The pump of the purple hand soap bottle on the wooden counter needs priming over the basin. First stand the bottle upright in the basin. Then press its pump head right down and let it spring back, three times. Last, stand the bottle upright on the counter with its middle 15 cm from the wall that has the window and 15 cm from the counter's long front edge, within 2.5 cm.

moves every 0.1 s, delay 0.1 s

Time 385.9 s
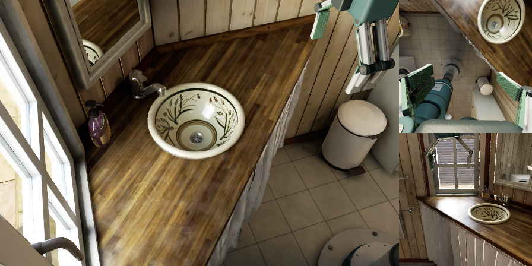C552 R575622398500600500470500595164e720494355

hold
R492501501500501501500
R479504503500503502488
R465506504499503503500
R455507505499503503470
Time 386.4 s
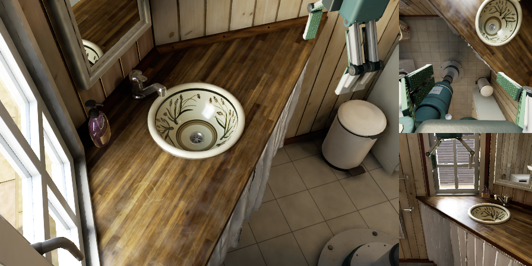C552 R569623399498600500473500596163e717494356

R451508506500504503500
R449509507500504504476
R451508506500504504500
R450508506500504504474
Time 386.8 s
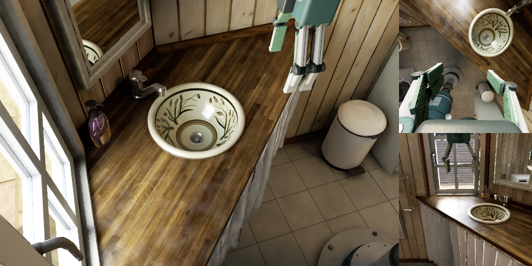C552 R547627401495600499478499598115e697493362

R449508506500503505500
R450508506499503505475
R450508506499504505500
R449508506500504505475
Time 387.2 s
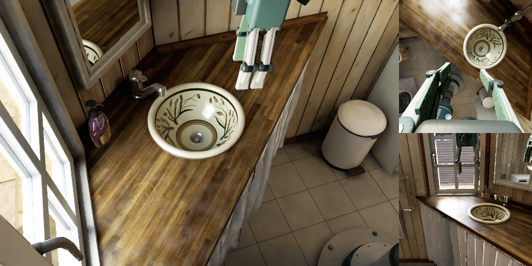C552 R524631404490600499484500599078e678496367

R450508506500504505500
R450508506500504505481
R450508507500503505500
R450508506500503505500
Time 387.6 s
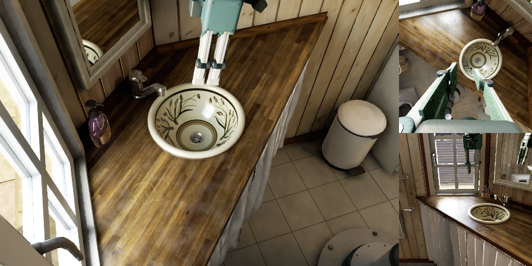C552 R499635407485599499490499600046e655502372

R450508506500504505500
R450508506500504505500
R449508506500504505500
R449508506500504506500
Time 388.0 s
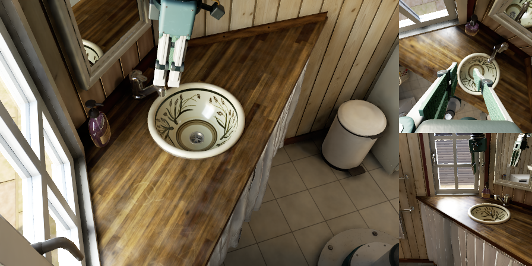C552 R480638410481598500496500600046e642508375

R450510506500503506500
R451511506500503505500
R451512506500504505500
R452515506500504505500
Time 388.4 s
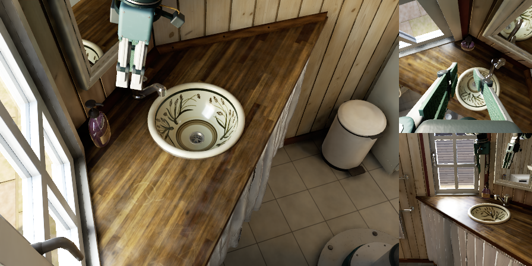C552 R457643413477597500501500600046e625517378

R456518505
R460522504500501503500
R470522504
R482520503
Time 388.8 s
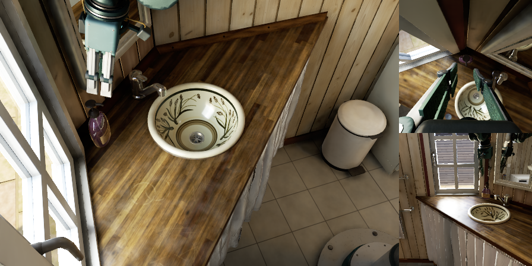C552 R438652415474597501505501600046e609530381

R491513501
R497505500
hold
hold
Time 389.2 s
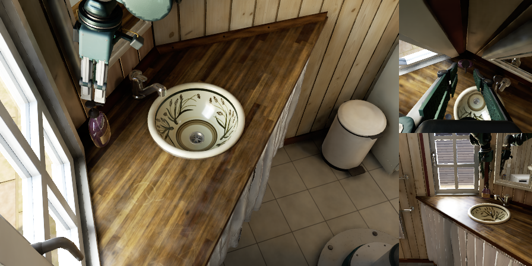C552 R435657415473596501504500600046e604534382

hold
R497509501
R494520501
R491530501
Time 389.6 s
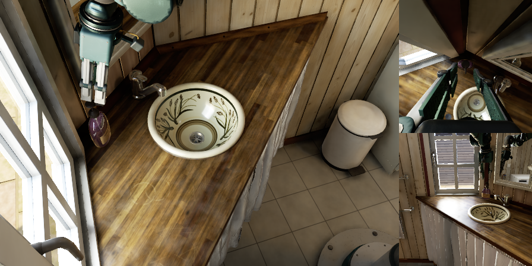C552 R434660415472596501504500600046e604535382

R490533500
R490532501
R492528501
R495520500
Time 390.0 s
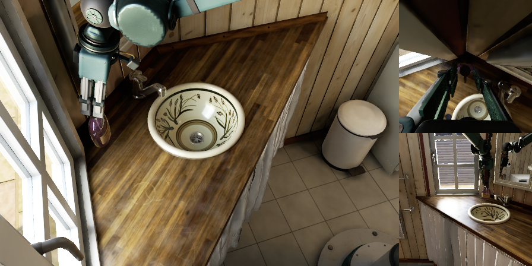C552 R430674416472596501504500600046e597542383

R496514499
R498507500
hold
hold
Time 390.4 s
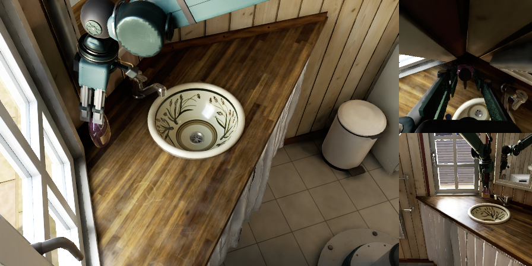C552 R428679416473596501504500600046e594546384

R500499500500500500478
hold
hold
hold
hold
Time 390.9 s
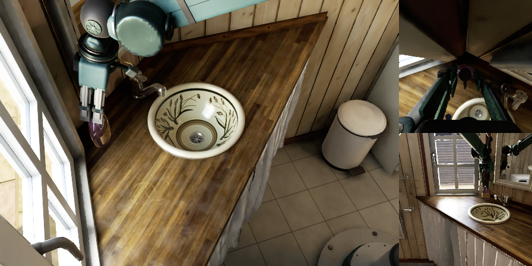C552 R428679416473596501504500600042e594546384

hold
R500500500500500500493
hold
R500500500500500500504
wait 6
R503491500
R506481500
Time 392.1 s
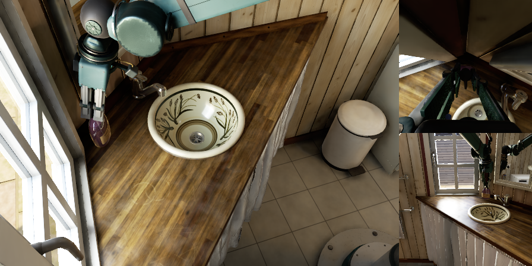C552 R428679416473596501504500600028e594546384

R508473500
R507473500
R505481500
hold
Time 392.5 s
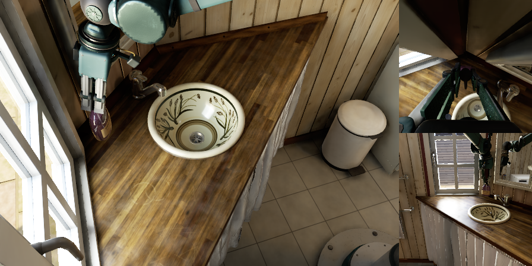C552 R431669416473596501504500600028e598540383

hold
hold
R515499501
R530499502
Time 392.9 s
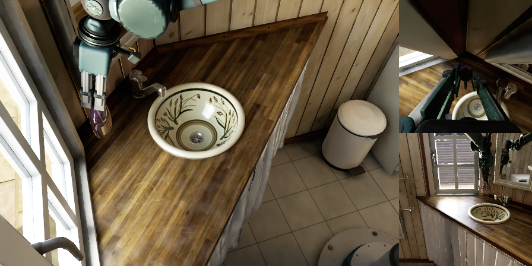C552 R431668416473596501504500600028e599540383

R543497503
R550499504
R554499505
R554499506
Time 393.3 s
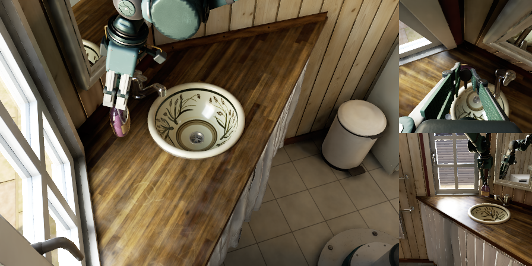C552 R449668417471596501504500600028e611528382

R552500508
R552499510
R552499513
R551499518
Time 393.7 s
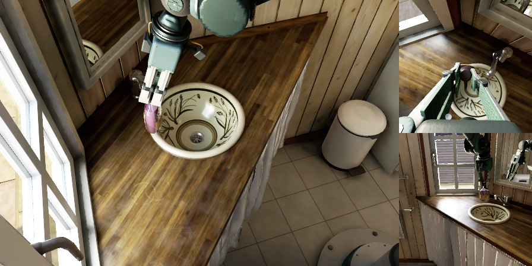C552 R472668421471596501504500600028e627517382

R546504523
R541512526
R531526523
R521540517
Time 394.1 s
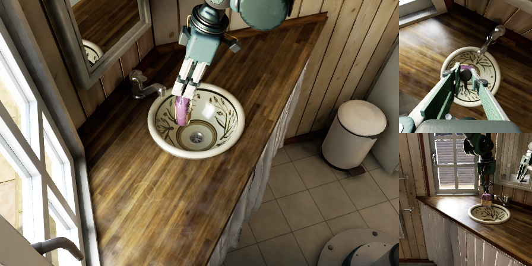C552 R493671430471596501504501600028e638511384

R511549510
R506550506
R503545502
R501536500
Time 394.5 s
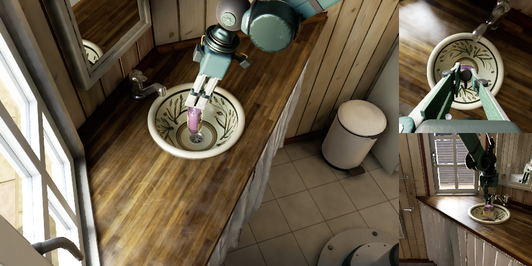C552 R500691435471596501504500600028e630517390

R500525499
R500517500
R500508500
R500504500
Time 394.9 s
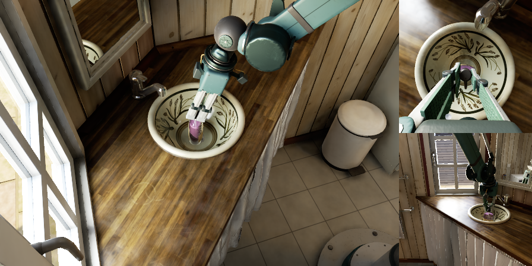C552 R500704435472596501504500600028e622523394

hold
hold
hold
R500502500500500500529
hold
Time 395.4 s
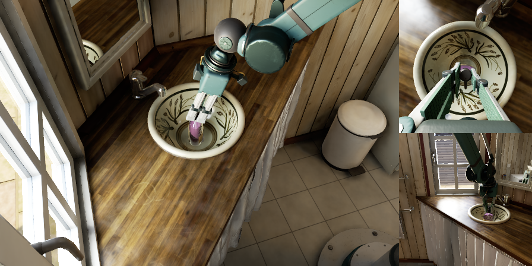C552 R500705435472596501504500600028e621523394

hold
hold
hold
hold
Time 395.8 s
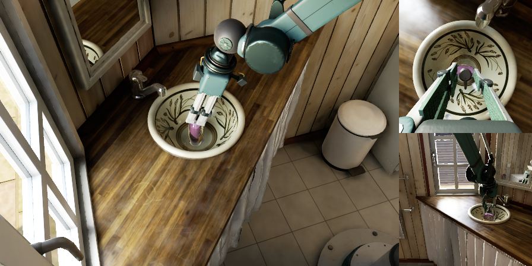C552 R500706435472596501504500600056e621524394

R499492500500500496500
R498479501499500488500
R498471501499500483500
R497471501500500482500
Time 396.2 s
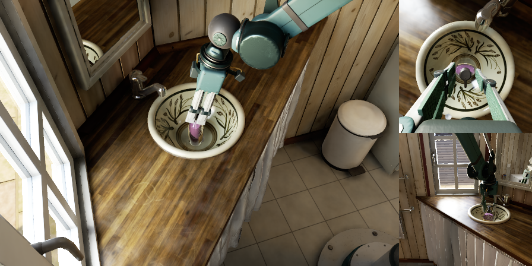C552 R500701435480598500504500600058e621523393

R498478500500500486500
R499490500500500493500
hold
hold
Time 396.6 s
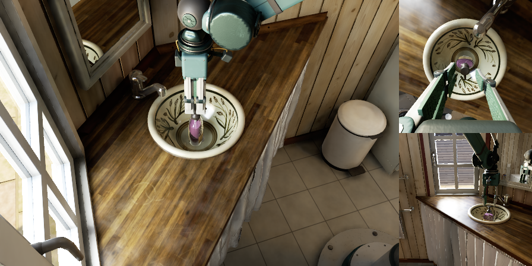C552 R499692436500600500504500600058e618525392

R500500500500500500460
R500500500500500500460
R500500500500500500460
R500500500
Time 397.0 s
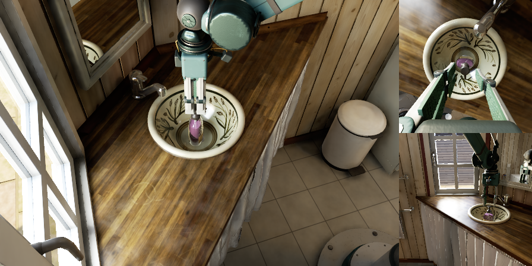C552 R499692435500600500504500600058e618525392

hold
R500500500500500500460
R500500500500500500475
hold
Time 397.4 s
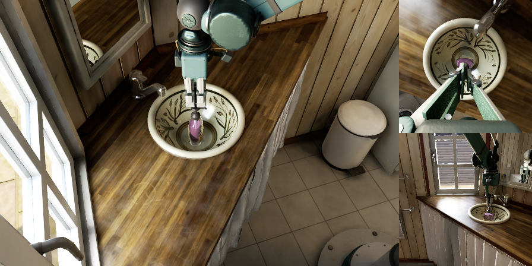C552 R499692435500600500504500600000e618525392

hold
hold
R500508500
R500515499
R499515500
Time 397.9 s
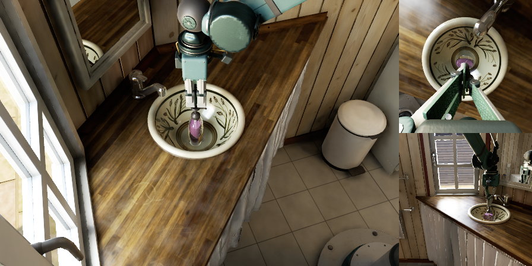C552 R499694435500600500504500600000e617526392

R500512500
R500512500
R500512500
R499513500
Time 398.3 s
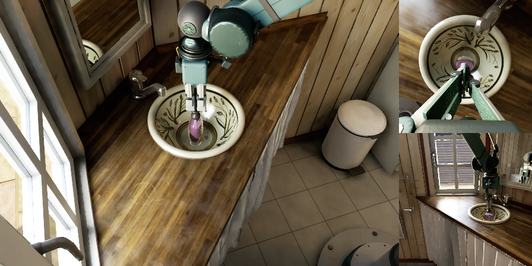C552 R499697435500600500504500600000e615527393

R499514500
hold
hold
hold
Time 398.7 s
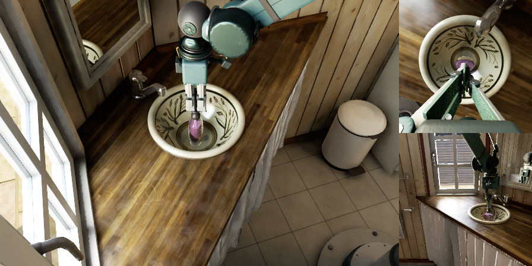C552 R499697435500600500504500600000e615528393

R499506500
R499498500
R500491500
R500489500
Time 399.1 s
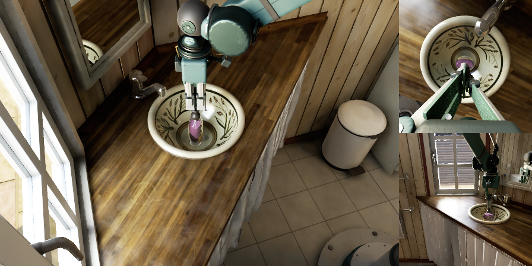C552 R499695435501600500504500600000e616527392

R500492500
hold
R500505500
R500511500
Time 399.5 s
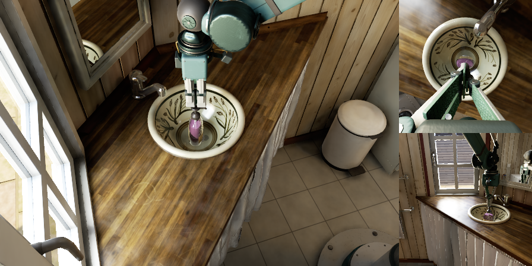C552 R499693435500600500504500600000e618525392

R499513500
R500512500
R500513500
R499512500
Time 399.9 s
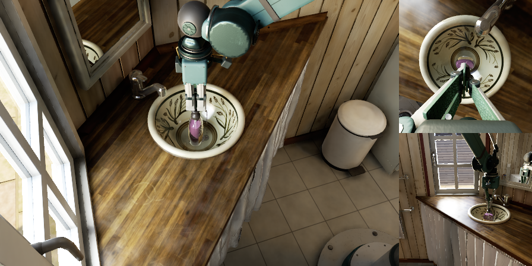C552 R499697435500600500504500600000e615527393

R499512500
hold
R499505500
R499498500
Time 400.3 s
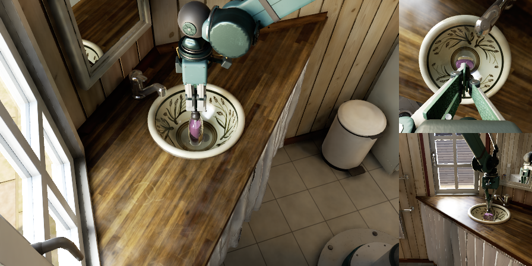C552 R499697435500600500504500600000e615528393

R500491500
R500489500
R500492500
hold
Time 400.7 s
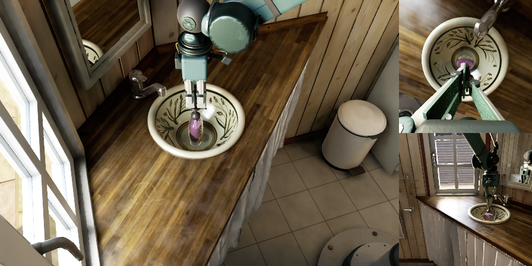C552 R499693435500600500504500600000e617526392

R500505500
R500511500
R499513500
R500513500
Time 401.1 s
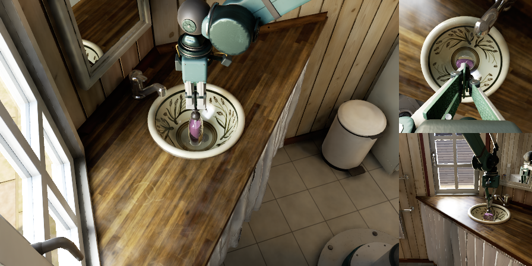C552 R499696435500600500504500600000e616526392

R500513500
R499511500
R499512500
hold
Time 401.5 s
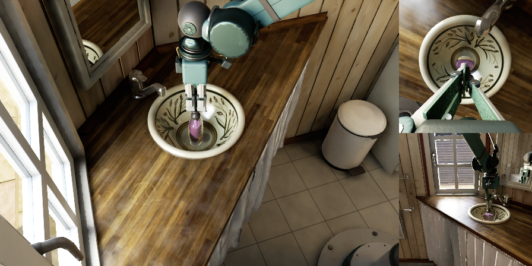C552 R499697435500600500504500600000e615527393

R499505500
R499497500
R500488500
R500485500500500501540
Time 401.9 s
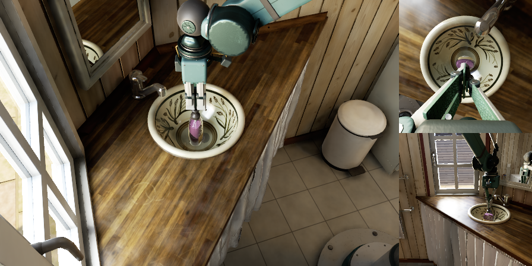C552 R499695435501600500504500600000e616527392

R500490500500500501540
R500496500500500500540
R500500500500500500540
R500500500500500500540
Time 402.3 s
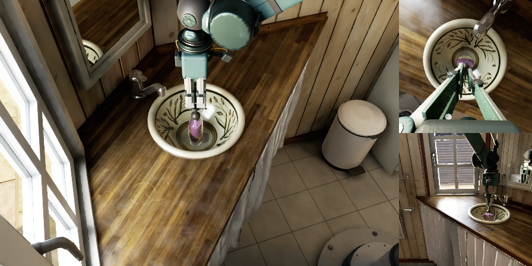C552 R499692435500600500504500600020e618525392

R500500500500500500527
hold
hold
hold
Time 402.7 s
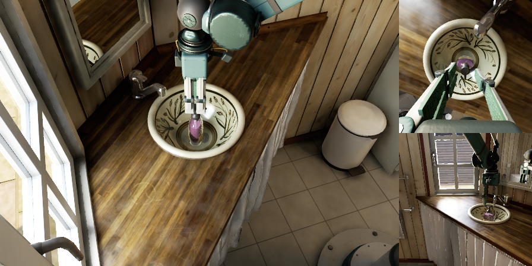C552 R499692435500600500504500600057e618525392

hold
hold
hold
R500509500
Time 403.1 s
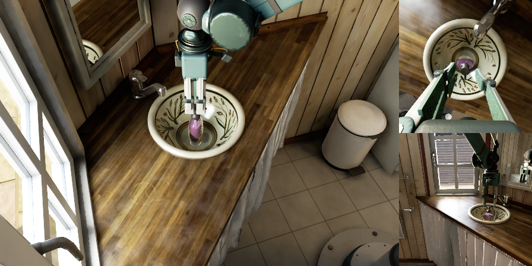C552 R499692435500600500504500600058e618525392

R499519500
R498525500
R499525499
R500520500
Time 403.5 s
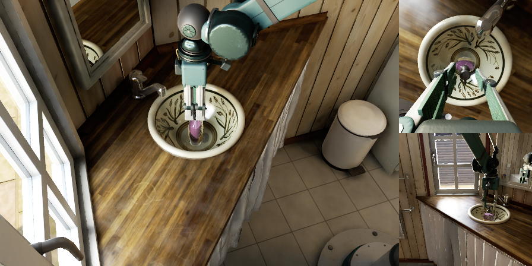C552 R499700435500600500504500600058e615528393

R500514500
R501506500
hold
R500500500500500500466
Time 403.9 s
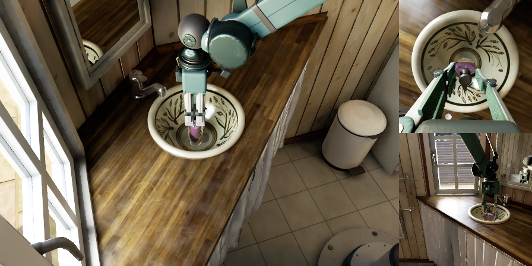C552 R499705435500600500504500600058e611531394

hold
hold
hold
hold
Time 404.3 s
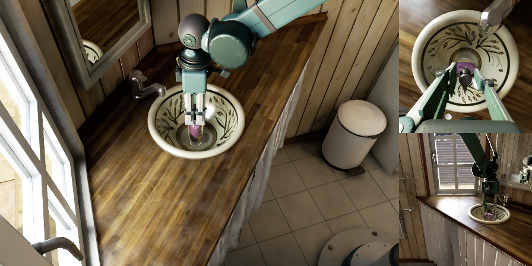C552 R499706435500600500504500600042e611531394

hold
hold
hold
R500491500500500500493
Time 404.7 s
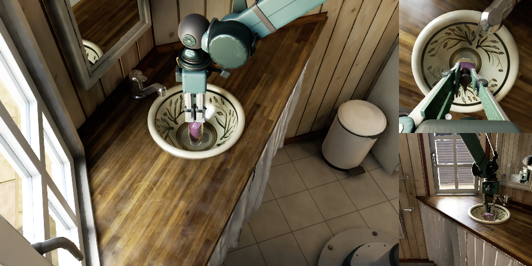C552 R498706435500600500504500600028e611531394

R500481501500500500504
R501473500
R500473500
R500482500
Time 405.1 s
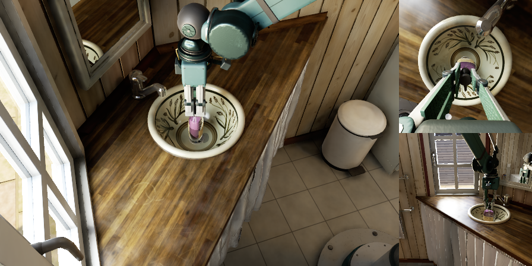C552 R498697435500600500504500600028e615528393

hold
hold
hold
hold
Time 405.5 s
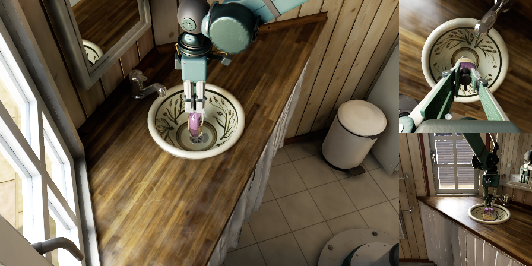C552 R499694435500600500504500600028e617526392

R500484499
R499469497
R498458489
R495456481
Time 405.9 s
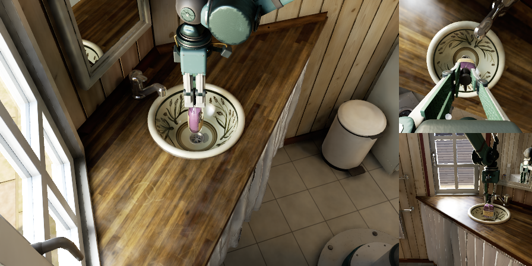C552 R498685434500600500504500600028e620523391

R493460470
R489470460
R487482452
R487490449
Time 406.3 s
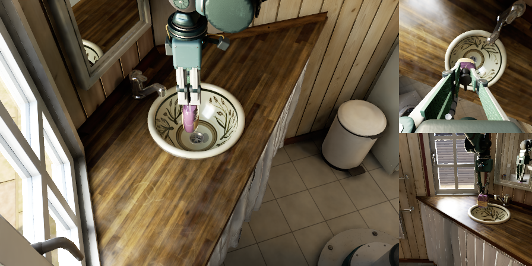C552 R494669419500600501504499600028e627517383

R486497448
R487499447
R486500448
R487499448
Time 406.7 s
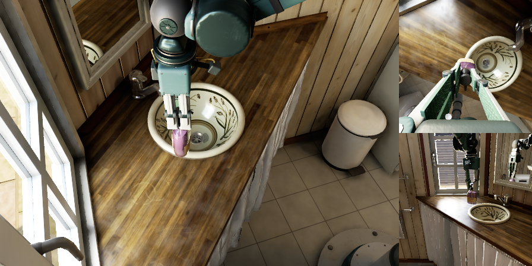C552 R488668396500600501505499600028e626517374

R486499448
R486499448
R486500448
R487500448
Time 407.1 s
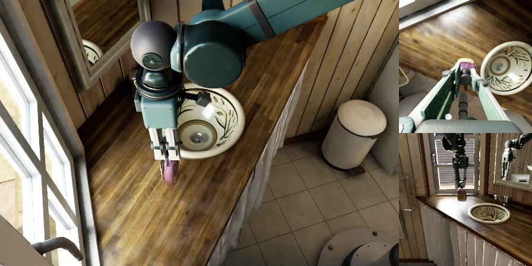C552 R482668372500600501504499600028e622518365

R486500448
R486500448
R486501448
R487504450
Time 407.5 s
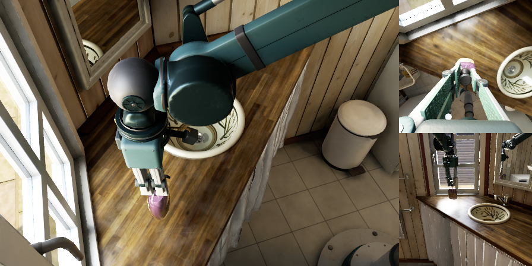C552 R475668349500600501504499600028e618521357

R490515462
R493524476
R496523490
R499516497
